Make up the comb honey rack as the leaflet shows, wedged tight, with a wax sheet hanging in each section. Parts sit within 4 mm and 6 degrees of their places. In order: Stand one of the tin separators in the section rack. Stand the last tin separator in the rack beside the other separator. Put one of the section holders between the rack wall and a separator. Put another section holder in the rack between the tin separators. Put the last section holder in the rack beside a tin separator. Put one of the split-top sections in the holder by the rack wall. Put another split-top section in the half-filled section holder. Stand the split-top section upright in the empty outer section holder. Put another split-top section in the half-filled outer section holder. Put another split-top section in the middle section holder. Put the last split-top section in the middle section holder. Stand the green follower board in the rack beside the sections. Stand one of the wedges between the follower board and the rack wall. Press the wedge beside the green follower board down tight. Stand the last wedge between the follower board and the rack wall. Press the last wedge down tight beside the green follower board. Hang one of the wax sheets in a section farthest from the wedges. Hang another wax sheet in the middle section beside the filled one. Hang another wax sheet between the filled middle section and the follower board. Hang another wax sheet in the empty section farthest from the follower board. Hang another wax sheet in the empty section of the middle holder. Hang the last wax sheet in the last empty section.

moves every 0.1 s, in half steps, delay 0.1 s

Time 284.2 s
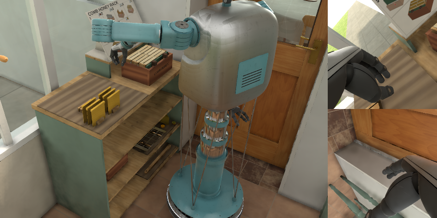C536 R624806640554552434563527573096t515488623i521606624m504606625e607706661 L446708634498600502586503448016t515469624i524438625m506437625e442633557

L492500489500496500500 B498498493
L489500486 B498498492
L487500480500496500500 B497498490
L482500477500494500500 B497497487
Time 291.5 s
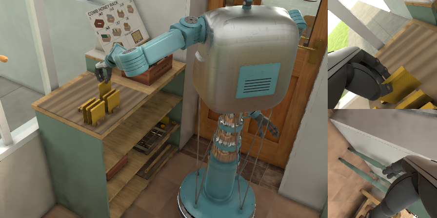C536 R657806609526552419585527544096t515488623i521606624m504606625e649706635 L430716605496600502586504449006t515464624i524443625m506443625e473648523

L534472598498500500500e443494574
L535476602498500500500e442490589
L537478601498500500500
L537480599498500500500
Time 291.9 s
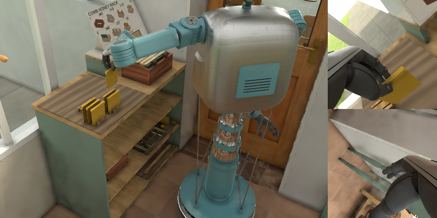C536 R657806609526552419585527544096t515488623i521606624m504606625e649706635 L437709625496600500586503449006t515464624i524443625m506443625e463647538

L537480599498502500500
L537480599498502500500
L537478599498500500500
L537478599
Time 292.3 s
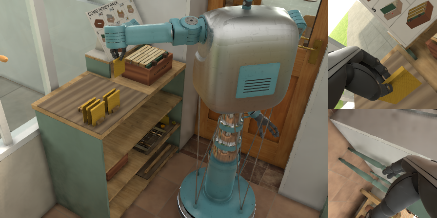C536 R657806609526552419585527544096t515488623i521606624m504606625e649706635 L445705647496600498586503448006t515464624i524443625m506443625e454640561

L537478601498500502500e501466619
L537480601e511464618
L535478600
L535478600498500500500
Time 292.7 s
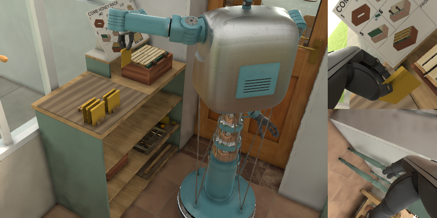C536 R657806609526552419585527544096t515488623i521606624m504606625e649706635 L453701668495600497586503449006t515464624i524443625m506443625e453633587

L537478599
L539480599
L537478599498502502500
L537478599
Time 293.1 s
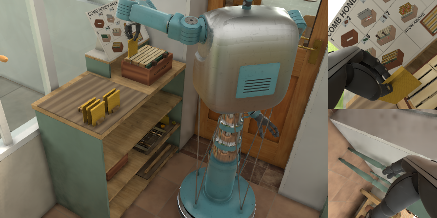C536 R657806609526552419585527544096t515488623i521606624m504606625e649706635 L460696690495600495586502449006t515464624i524443625m506443625e461629609

L537478599
L536484597500500500500
L534502596
L531522590498500502500t500490497
